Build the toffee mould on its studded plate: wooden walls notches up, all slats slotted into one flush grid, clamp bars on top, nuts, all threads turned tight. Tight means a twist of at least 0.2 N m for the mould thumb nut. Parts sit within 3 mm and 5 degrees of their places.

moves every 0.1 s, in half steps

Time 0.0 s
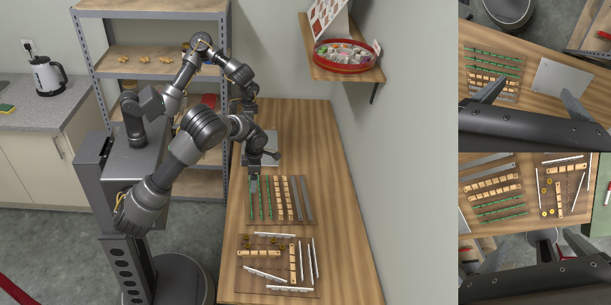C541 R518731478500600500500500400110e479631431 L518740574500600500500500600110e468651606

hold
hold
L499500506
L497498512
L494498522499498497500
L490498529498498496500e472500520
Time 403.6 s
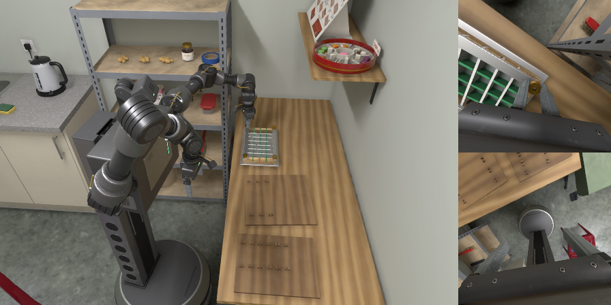C541 R462732473500600500473500404110e440621427 L523798655500600500484500599023e467709647

L500500500500618500500
L500500500500618500500
L501500498500618500500
L501500498500620500500
L501500498500618500500
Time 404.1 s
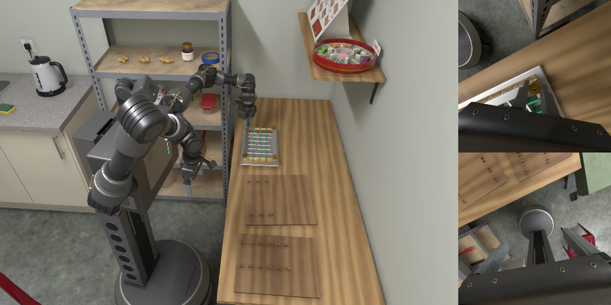C541 R462732473500600500473500404110e440621427 L523798655500600500577500564023e467709647

L501500498500618500500
L501500498500618500500
L501500498500618500500
L498500499500616500500
L498500499500618500500
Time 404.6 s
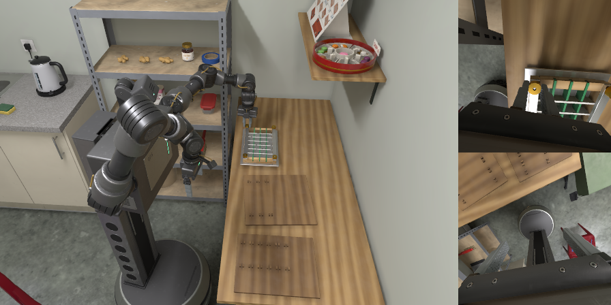C541 R462732473500600500473500404110e440621427 L523798655500600500594500466023e467709647

L498500499500618500500
L499500497500618500500
L499500497500618500500
L499500497500618500500
L498500499500618500500
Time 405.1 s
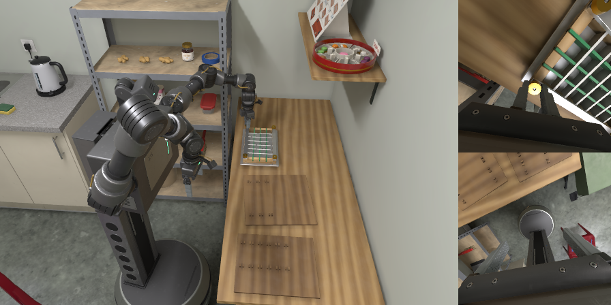C541 R462732473500600500473500404110e440621427 L523798655500600500519500402023e467709647

L498500499500618500500
L498500499500618500500
L498500499500618500500
L498500499500618500500
L500500500500616500500
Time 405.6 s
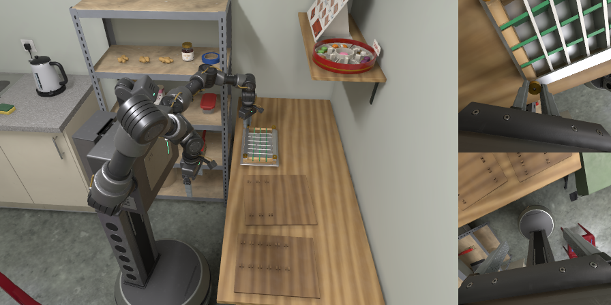C541 R462732473500600500473500404110e440621427 L523798655500600500425500434023e467709647

L500500500500600500500
L500500500500582500500
L500500500500548500500
hold
hold
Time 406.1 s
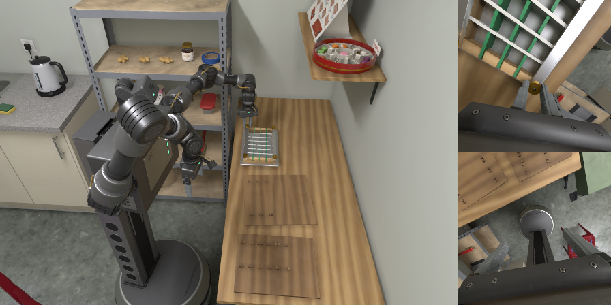C541 R462732473500600500473500404110e440621427 L523798655500600500403500476023e467709647

hold
L500500500500478500510
L500500500500454500500
L500500500500422500500
L500500500500400500500
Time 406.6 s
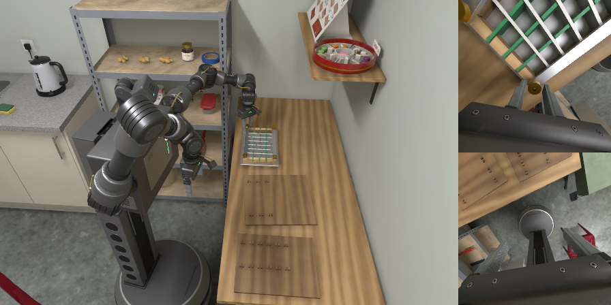C541 R462732473500600500473500404110e440621427 L523798655500600500419500441033e467709647

L500498500500388500500
L498498499500384500500
L498498499500384500500
L500500500500386500500
L500500500500386500500
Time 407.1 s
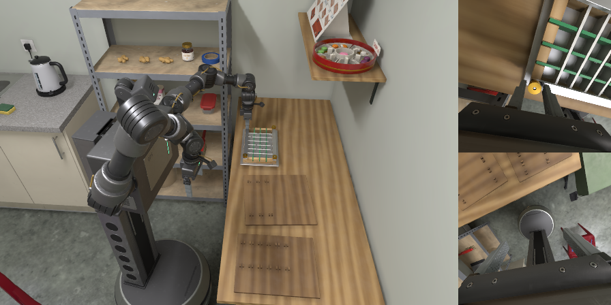C541 R462732473500600500473500404110e440621427 L523798655500600500508500400033e467709647

L501500498500384500500
L500500500500384500500
L500500500500384500500
L500500500500384500500
L500498500500386500500
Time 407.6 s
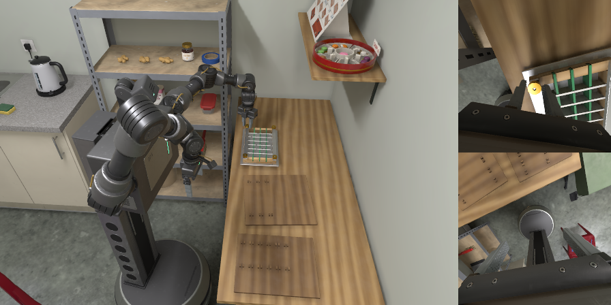C541 R462732473500600500473500404110e440621427 L523798655500600500589499454033e467710647

L500498500500384500500
L498500499500384500500
L499500497500386500500
L498500499500384500500
L500498500500386500500
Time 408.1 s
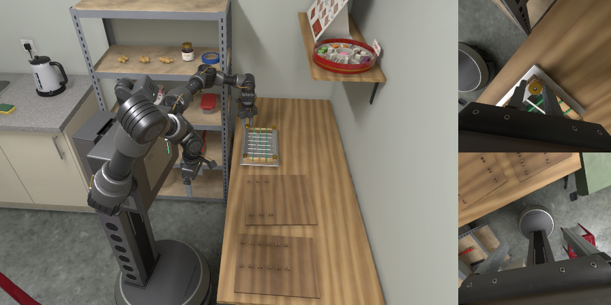C541 R462732473500600500473500404110e440621427 L523798655501600500586499552033e466710647

L500498500500384500500
L500500500499384502500
L500500500497386501500
L501500498498384499500
L498500499500384500500
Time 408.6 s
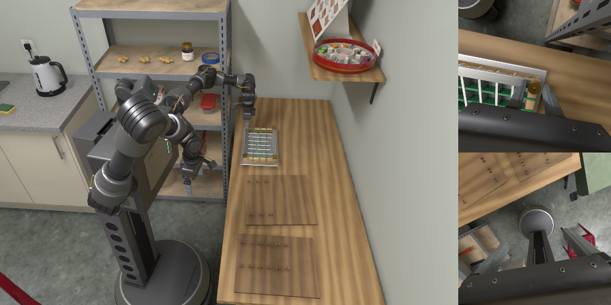C541 R462732473500600500473500404110e440621427 L523798655501600500501500600033e466710647

L498498499500384500500
L500498500500386500500
L500500500500386500500
L500500500500388500500
L498500499500400500500
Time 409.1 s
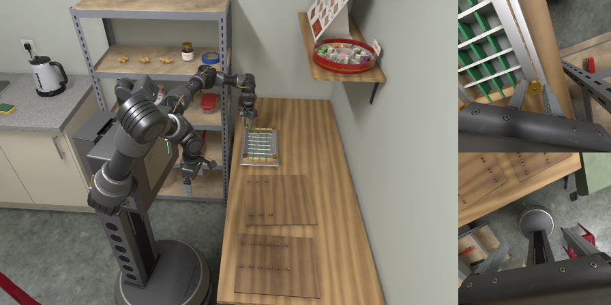C541 R462732473500600500473500404110e440621427 L523798655500600500417500555033e466711647

L498500499500420500500
L500500500500454500500e502496501
hold
L500498500498498499500
hold
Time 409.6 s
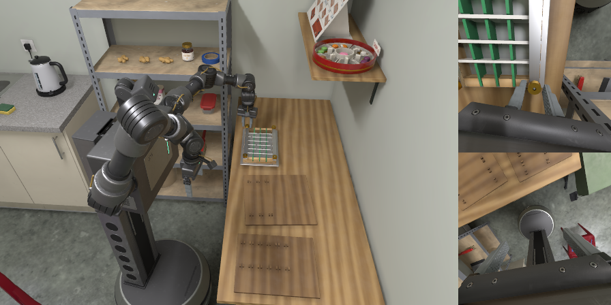C541 R462732473500600500473500404110e440621427 L523798655500600500404500529033e466710647

L500498500500500500500
hold
hold
L501500498500516500467
L501500498500536500500
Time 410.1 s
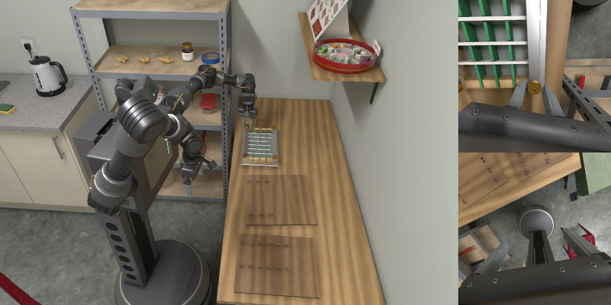C541 R462732473500600500473500404110e440621427 L523798655500600500407500536033e466710647

L498500499500564500500
L498500499500584500500
L500500500500602500500
L500500500500612500500
L500500500500618500500
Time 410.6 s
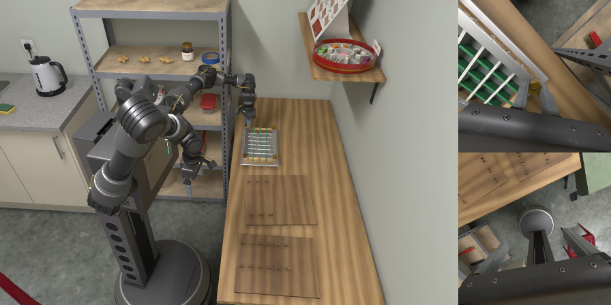C541 R462732473500600500473500404110e440621427 L523798655500600500463500593023e467710647

L500500500500616500500
L500500500500616500500
L500500500500618500500
L500500500500620500500
L500500500500618500500
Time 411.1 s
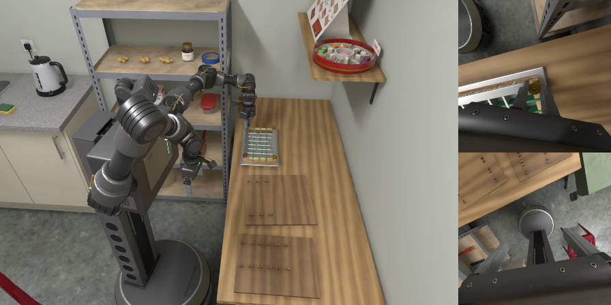C541 R462732473500600500473500404110e440621427 L523798655500600500561500579023e467710647

L500500500500616500500
L500500500500618500500
L500500500500618500500
L500500500500618500500
L498500499500618500500
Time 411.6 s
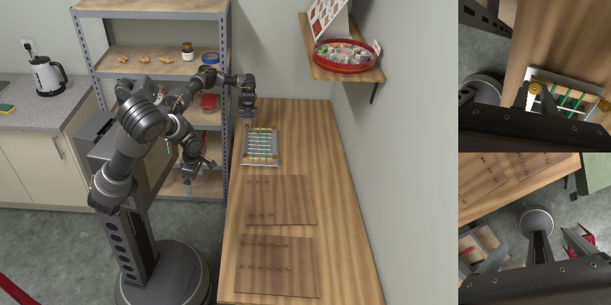C541 R462732473500600500473500404110e440621427 L523798655500600500599500488023e467710647

L498500499500618500500
L498500499500618500500
L498500499500618500500
L498500499500618500500
L498500499500618500500
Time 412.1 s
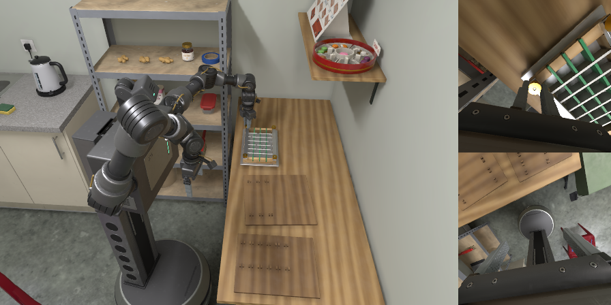C541 R462732473500600500473500404110e440621427 L523798655500600500539500408023e467710647

L498500499500618500500
L498500499500616500500
L498500499500616500500
L500500500500618500500
L500500500500618500500
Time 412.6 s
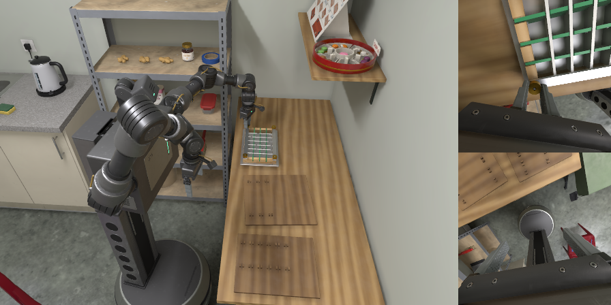C541 R462732473500600500473500404110e440621427 L523798655500600500441500419023e467710647

L500500500500616500500
L500500500500602500500
L500500500500582500500
L500500500500548500500
hold
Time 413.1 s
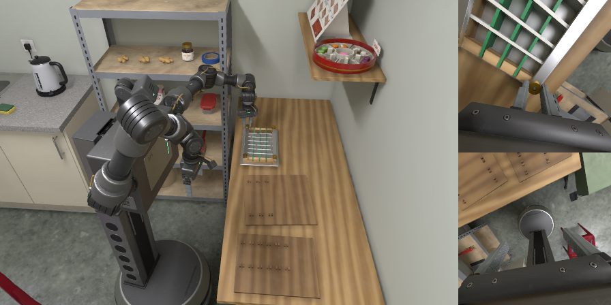C541 R462732473500600500473500404110e440621427 L523798655500600500403500475023e467710647

hold
hold
L500500500500478500510
L500500500500454500500
L500500500500424500500
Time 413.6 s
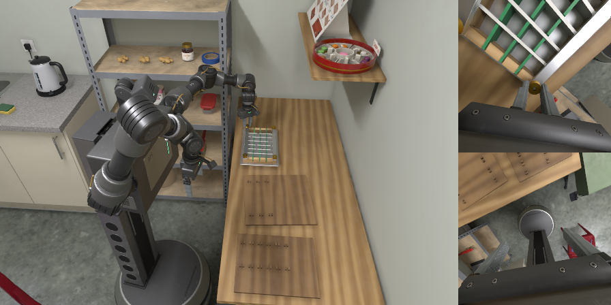C541 R462732473500600500473500404110e440621427 L523798655500600500410500456030e467710647

L500500500500402500500
L498500499500390500500
L498500499500388500500
L500498500500388500500
L500498500500388500500
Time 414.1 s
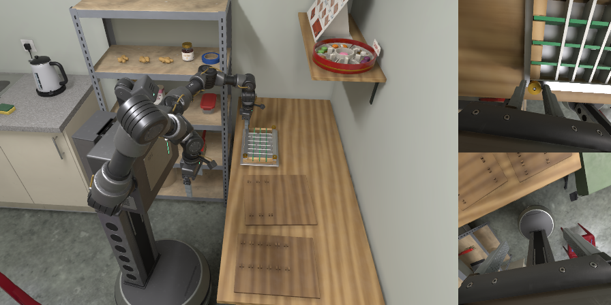C541 R462732473500600500473500404110e440621427 L523798655500600500486500401033e467711647

L500500500500388500500
L498500499500388500500
L498500499500388500500
L500498500500388500500
L500498500500388500500
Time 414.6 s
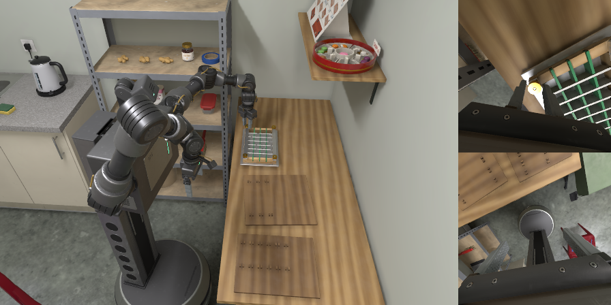C541 R462732473500600500473500404110e440621427 L523798655500600500575500434033e467711647

L500500500500388500500
L500500500500388500500
L500500500500386500500
L500500500500388500500
L498500499500388500500
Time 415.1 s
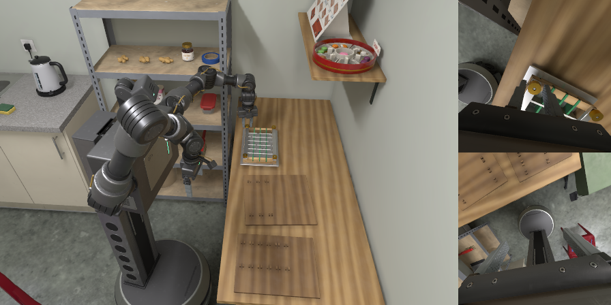C541 R462732473500600500473500404110e440621427 L523799655500600500597500526033e466711647

L498500499500388500500
L500498500500388500500
L500498500500388500500
L501500498500388500500
L501500498500388500500
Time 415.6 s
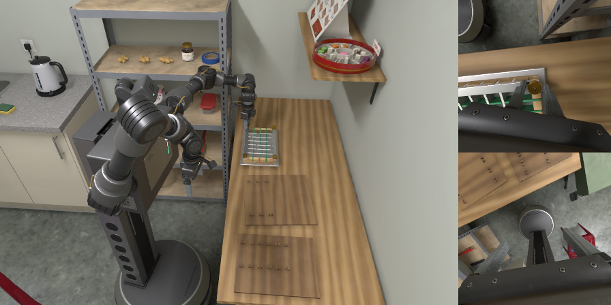C541 R462732473500600500473500404110e440621427 L523798655500600500541500591033e466711647

L500500500500386500500
L500498500498388499500
L498498499498392499500
L498500499499404502500
L500500500500422500500
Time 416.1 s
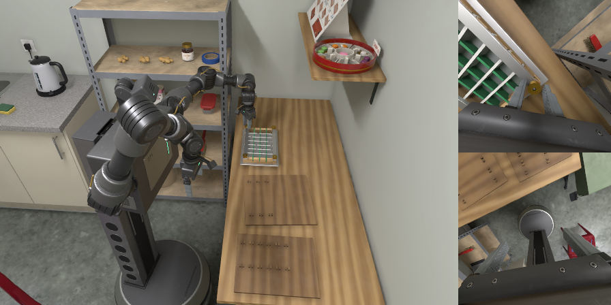C541 R462732473500600500473500404110e440621427 L523799655500600500444500583033e466712647

L501500498500454500500
L498500499500482500500
hold
hold
L500498500500518500467
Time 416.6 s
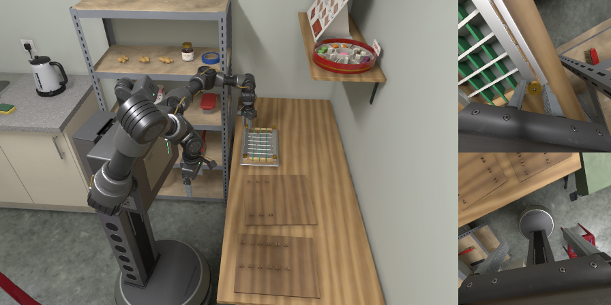C541 R462732473500600500473500404110e440621427 L523799655500600500433500574033e466712647

L500498500500536500500
L500500500500562500500
L500500500500582500500
L500500500500600500500
L500500500500608500500
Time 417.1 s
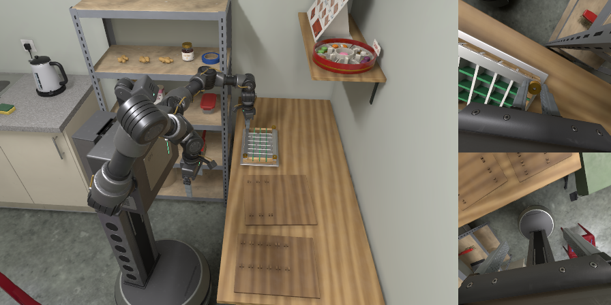C541 R462732473500600500473500404110e440621427 L523798655500600500493500600025e466712647

L500500500500614500500
L500500500500616500500
L501500498500614500500
L501500498500614500500
L501500498500616500500
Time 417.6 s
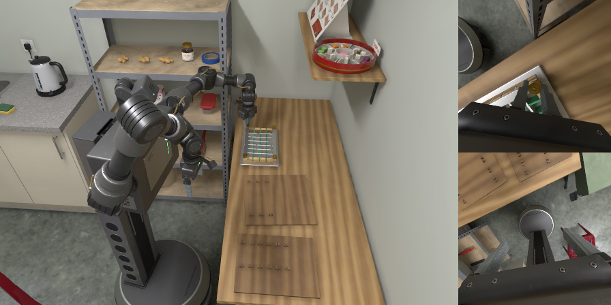C541 R462732473500600500473500404110e440621427 L523799655500600500581500559025e467712647

L500500500500614500500
L500500500500614500500
L498500499500614500500
L498500499500616500500
L498500499500614500500
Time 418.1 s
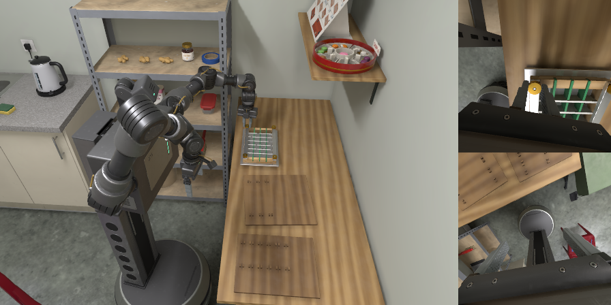C541 R462732473500600500473500404110e440621427 L523799655500600500593500462025e467712647

L499500497498614499500
L499500497498612499500
L500500500500598500500
L500500500501582498500
L502500501501558498500
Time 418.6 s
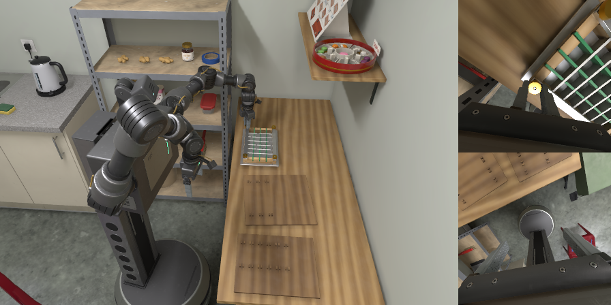C541 R462732473500600500473500404110e440621427 L523799655500600500533500405023e466711647

L502500501500540500500
L502500501500530500500
L500500500500528500500
L501500498500528500500
L501500498500528500500
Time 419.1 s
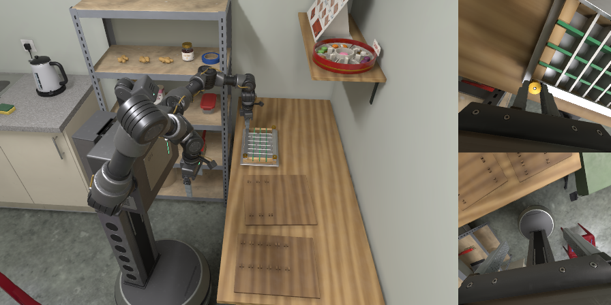C541 R462732473500600500473500404110e440621427 L523799655500600500506500400023e466711647

L501500498500528500500
L501500498500528500500
L501500498500528500500
L501500498500526500500
L501500498500520500500
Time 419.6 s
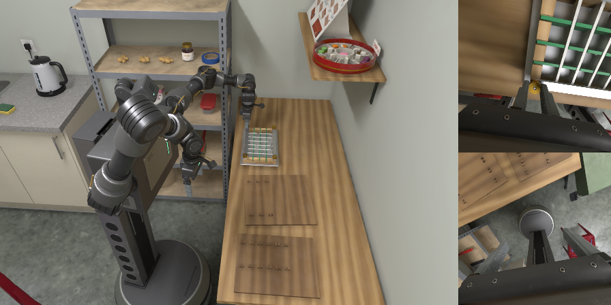C541 R462732473500600500473500404110e440621427 L523799655500600500483500402023e467711647

L501500498500514500500
L501500498500512500500
L501500498500510500500
L501500498498510499500
L500500500500498500500
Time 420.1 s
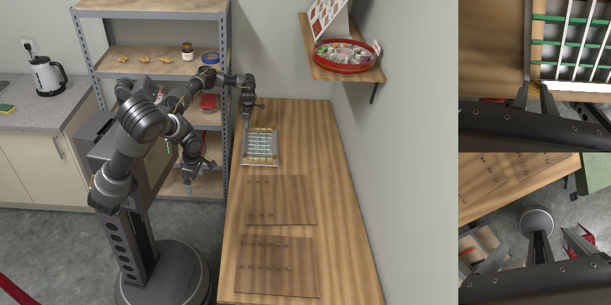C541 R462732473500600500473500404110e440621427 L523799655500600500474500403023e467711647

hold
hold
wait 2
L501500498500512500500
L501500498500524500500
L501500498500532500500
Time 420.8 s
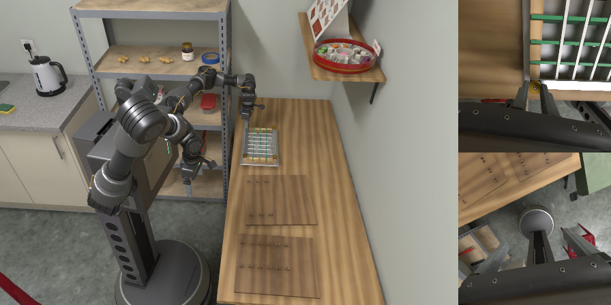C541 R462732473500600500473500404110e440621427 L523799655500600500470500405023e467711647

L500500500500532500500
L500500500500522500500
hold
hold
L500500500500504500513
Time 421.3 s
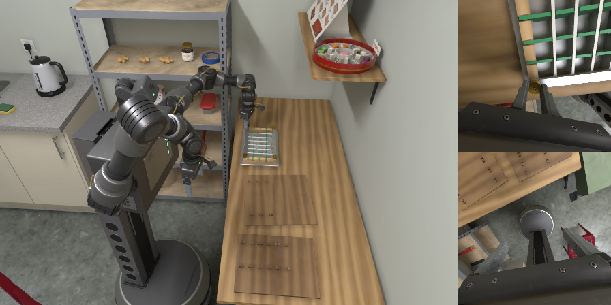C541 R462732473500600500473500404110e440621427 L523799655500600500456500410023e467711647

hold
hold
hold
L498496499
L499480497501500498500
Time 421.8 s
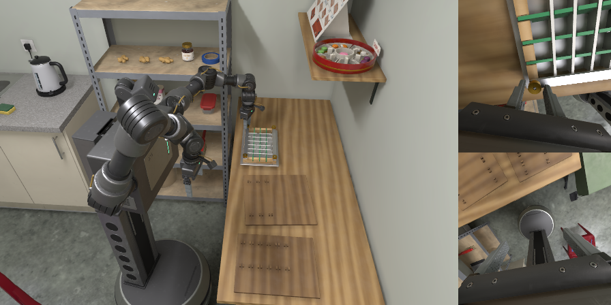C541 R462732473500600500473500404110e440621427 L523798655500600500455500411036e467711647

L504460493499500497500
L517444480497500493500
L530438462494500490500
L543438447494500487500
L549442438490500485500
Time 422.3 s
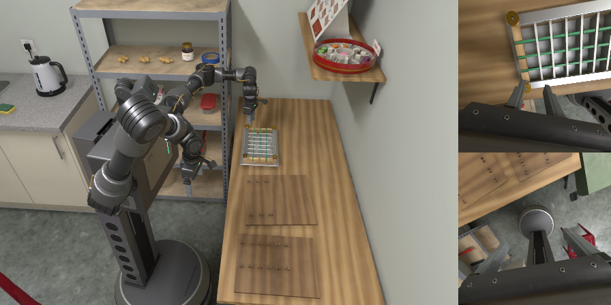C541 R462732473500600500473500404110e440621427 L530784647508600497455501411036e465708648

L549454438490500485500
L542464448492500486500
L533476459493500489500
L526482469496500491500
L515490479497500493500
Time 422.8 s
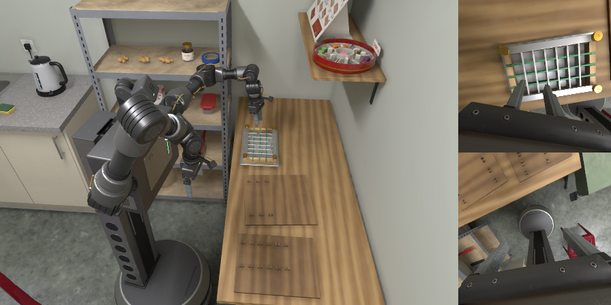C541 R462732473500600500473500404110e440621427 L539777636518598491455500411036e467708647

L510494487
hold
L501498498
hold
hold
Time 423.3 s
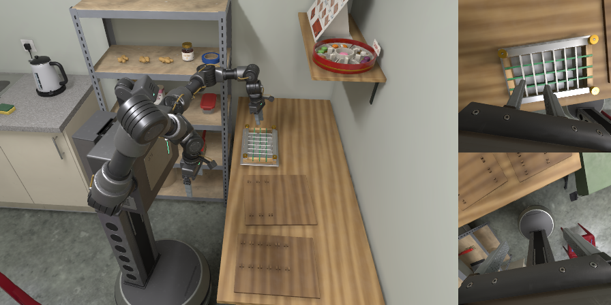C541 R462732473500600500473500404110e440621427 L540776635519598491455500411036e467708647

hold
hold
hold
hold
hold
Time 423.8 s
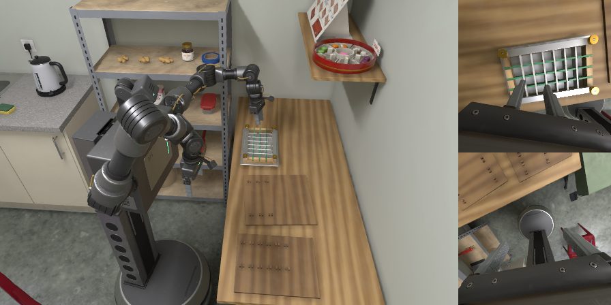C541 R462732473500600500473500404110e440621427 L540776635519598491455500411036e467708647

done
